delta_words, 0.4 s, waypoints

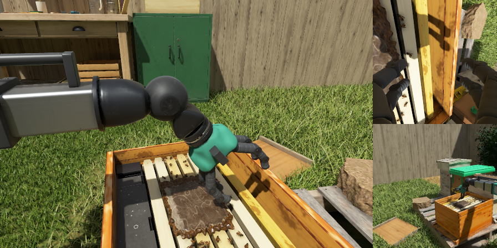R 118 296 387, 61 77 19, 73 -64 22, 90, tips 19 -53 147, 18 53 147, -18 53 147, -18 -53 147. Camera 785, 0 41 91, 100 0 0

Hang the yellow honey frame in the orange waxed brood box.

R up 39 tipaway 0 open 1t500500500i500500500m500500500r500501500
